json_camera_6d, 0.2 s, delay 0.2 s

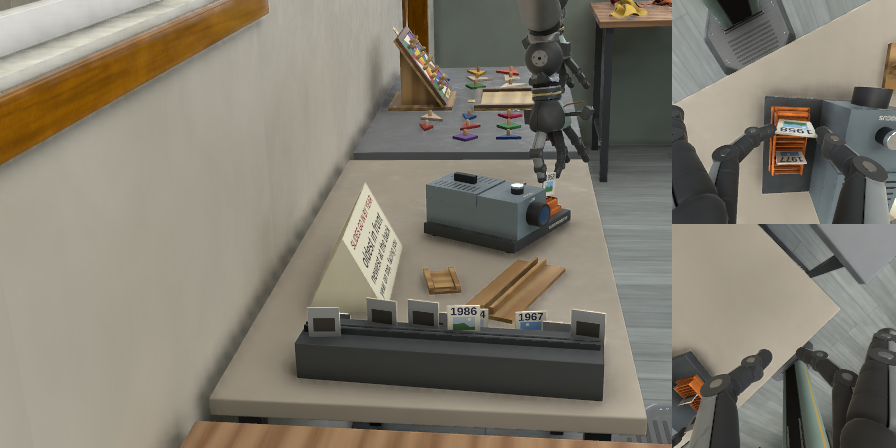R 514 -310 2286, 5 94 34, 83 -23 51, 27, tips 0 -23 145, 23 99 132, 0 21 147, -23 103 129. L 449 -109 1968, 11 98 16, -66 19 -72, 44, tips 0 46 145, 23 -103 128, 0 -16 146, -23 -103 128. Base. Camera 702, -6 -94 -34
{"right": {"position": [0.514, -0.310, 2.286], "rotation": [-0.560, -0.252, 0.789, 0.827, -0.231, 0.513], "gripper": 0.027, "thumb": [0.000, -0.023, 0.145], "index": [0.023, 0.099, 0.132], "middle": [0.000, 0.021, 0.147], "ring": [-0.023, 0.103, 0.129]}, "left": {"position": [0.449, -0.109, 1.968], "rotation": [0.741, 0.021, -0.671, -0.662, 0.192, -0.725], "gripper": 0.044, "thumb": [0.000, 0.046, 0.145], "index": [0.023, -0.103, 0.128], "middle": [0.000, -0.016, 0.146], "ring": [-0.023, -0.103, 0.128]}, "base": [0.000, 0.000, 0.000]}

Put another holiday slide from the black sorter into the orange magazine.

{"right": {"position": [0.514, -0.310, 2.286], "rotation": [-0.560, -0.253, 0.789, 0.827, -0.230, 0.513], "gripper": 0.027, "thumb": [0.000, -0.023, 0.145], "index": [0.023, 0.102, 0.130], "middle": [0.000, 0.021, 0.147], "ring": [-0.023, 0.103, 0.129]}, "left": {"position": [0.449, -0.099, 1.969], "rotation": [0.741, 0.020, -0.671, -0.662, 0.191, -0.725], "gripper": 0.029, "thumb": [0.000, 0.039, 0.144], "index": [0.023, -0.104, 0.128], "middle": [0.000, -0.009, 0.144], "ring": [-0.023, -0.104, 0.128]}, "base": [0.000, 0.000, 0.000]}
